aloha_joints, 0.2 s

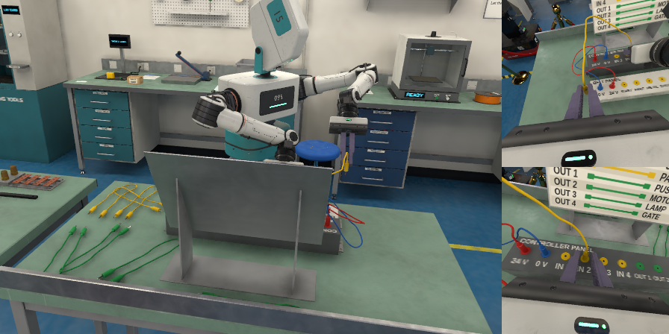R joints 108 46 -123 121 -128 99 131, 491 -355 103, 45 -61 -65, -81 -59 0, 27. L joints 109 26 -103 103 -98 40 32, 539 -69 206, 44 -57 -69, -80 -59 -2, 12. Torso joints 356. Base. Camera 1227 -1201 725, -66 64 -39, 69 72 3
[1.909, 0.451, -1.802, 1.795, -1.715, 0.704, 0.566, 0.10, 1.880, 0.801, -2.142, 2.117, -2.235, 1.724, 2.284, 0.21, 0.356, 0.000, 0.000, 0.000]

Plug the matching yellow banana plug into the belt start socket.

[1.909, 0.451, -1.802, 1.796, -1.716, 0.704, 0.567, 0.00, 1.893, 0.813, -2.121, 2.118, -2.193, 1.713, 2.259, 0.21, 0.356, 0.000, 0.000, 0.000]
